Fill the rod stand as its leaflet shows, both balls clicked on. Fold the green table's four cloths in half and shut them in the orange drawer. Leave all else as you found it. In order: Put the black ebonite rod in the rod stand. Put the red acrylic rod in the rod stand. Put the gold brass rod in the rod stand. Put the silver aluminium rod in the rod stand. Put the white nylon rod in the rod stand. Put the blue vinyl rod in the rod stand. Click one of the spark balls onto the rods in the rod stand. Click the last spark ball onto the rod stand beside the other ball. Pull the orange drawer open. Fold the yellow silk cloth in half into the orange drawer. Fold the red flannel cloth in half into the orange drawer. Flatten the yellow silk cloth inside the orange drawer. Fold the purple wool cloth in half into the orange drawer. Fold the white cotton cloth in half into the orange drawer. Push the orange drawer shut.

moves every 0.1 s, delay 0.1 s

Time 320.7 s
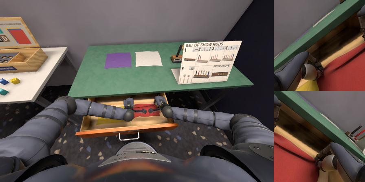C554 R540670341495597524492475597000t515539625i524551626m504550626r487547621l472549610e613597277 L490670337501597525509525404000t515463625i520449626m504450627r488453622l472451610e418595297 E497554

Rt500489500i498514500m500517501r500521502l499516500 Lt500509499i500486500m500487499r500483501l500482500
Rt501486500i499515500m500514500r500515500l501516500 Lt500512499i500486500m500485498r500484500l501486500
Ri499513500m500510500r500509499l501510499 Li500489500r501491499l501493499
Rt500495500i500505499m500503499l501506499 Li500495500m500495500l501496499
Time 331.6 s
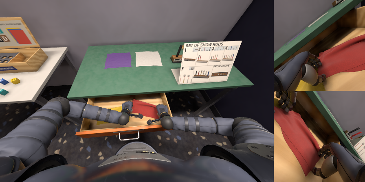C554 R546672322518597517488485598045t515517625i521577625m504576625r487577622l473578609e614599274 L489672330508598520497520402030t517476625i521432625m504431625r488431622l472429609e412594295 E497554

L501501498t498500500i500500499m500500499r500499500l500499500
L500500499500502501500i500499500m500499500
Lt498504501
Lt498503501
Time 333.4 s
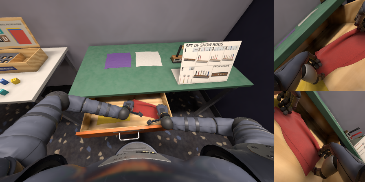C554 R546673322518597517489485598044t515517624i521577625m504576625r487577622l473578609e614599274 L489673329503600505484506401020t515471625i521435625m504436625r488436622l472434609e413588299 E497554

Lt500495500i500504500m500505500r500505500l500506500
Li500505500m500505500r500505500l500506500
Lt499496500i500505500m500505500r500505500l500506500
Lt499494500i500505500m500505500r500505500l500506500
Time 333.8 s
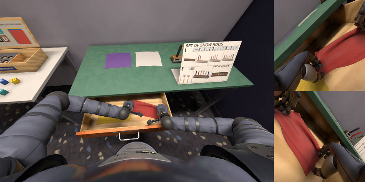C554 R546673322518597517489485598044t515517624i521577625m504576625r487577622l473578609e614599274 L489673329503600506484506401010t516466625i521440626m504441625r488442622l472441609e413588299 E497554

Lt500494500i500506500m500505500r500506500l500506500
Lt500494500i500506500m500505500r500506500l500506500
Rt500499500 Lt500492499i500507499m500506499r500506500l500505500
Lt500491499i500508499m500506500r500505500
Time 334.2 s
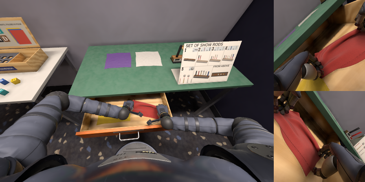C554 R546673322518597517488485598044t515517624i521577625m504576625r487577622l473578609e613599274 L489673329503600506484506401001t515462626i521445626m504446626r488449622l472449610e413588299 E497554

Lt500496498i500507498m500504499
Lt501488496
Lt501480493i499507497m501506497
Lt502473490i498510496m501508496
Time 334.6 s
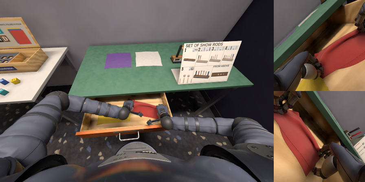C554 R546673322518597517488485598044t515517624i521577625m504576625r487577622l473578609e613599274 L489673329503600506484506401000t515460625i521451625m503447626r488453622l472451610e413588299 E497554

Lt502475490
Rt500498501
hold
Li500512495
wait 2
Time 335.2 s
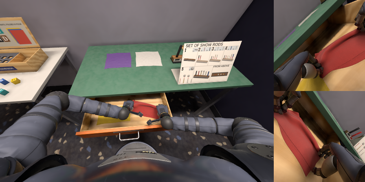C554 R546673322518597517488485598044t515517625i521577625m504576625r487577622l473578609e614599274 L489673329502600506484506401000t514458625i521451625m504447627r488453622l472451610e413588299 E497554

hold
hold
Rt501498500
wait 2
R499493500 L500494500
R498484500t501498500 L499485500e497490505
R495474501500500503500t500500499 L498475497500498500500e495486506
R494470500498500505500t499501500 L497469493500495500500e493486504
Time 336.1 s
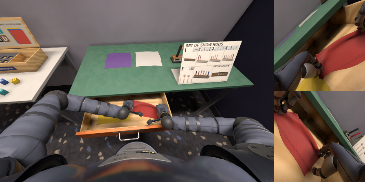C554 R545669322518597517488485598046t516516625i521577625m504576625r487577622l473578609e614598274 L489670329502600506484506401000t513456624i522450625m504447626r488453622l472451610e412586299 E497554

R492471500496500507500 L495470489499492500500
R491476501494501509500 L493475487499489499500
R491480501494501510500t500501500 L493479487499489499500
R492481501495500509500 L494481488500490499500t502496499i499503499m500502499r500496500l501496500
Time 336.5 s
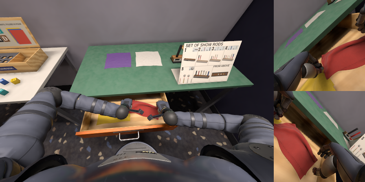C554 R542658322509599512490489599045t515517625i521577625m504576625r487577622l473578609e617593275 L487658324502600505495506400000t513454624i522450626m504449625r488453622l472451610e409582300 E497554

R494485500496500507500 L495484489500492500500
R495489500497500506500 L496489492499494500500t502497499i499503499
L498494496t502498499i500502499m500501499e501497502
R499498500499500501500 L500498499500499500500t502499499
